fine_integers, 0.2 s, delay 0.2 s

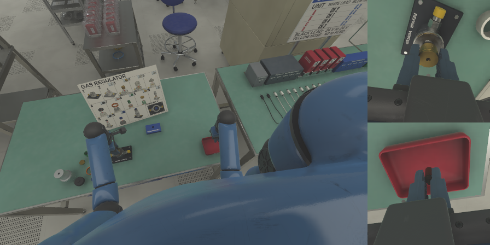R 342 -329 71, 0 0 -100, -17 -99 0, 11. L 488 195 87, 0 0 -100, 100 0 0, 27. Base. Camera 91 -25 882, 45 -19 -87, -39 -92 0
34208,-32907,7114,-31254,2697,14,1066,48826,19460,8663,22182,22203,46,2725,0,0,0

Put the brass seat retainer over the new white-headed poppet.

34202,-32906,7120,-31247,2692,-1,0,48841,19453,7182,22179,22184,71,66,0,-5,0
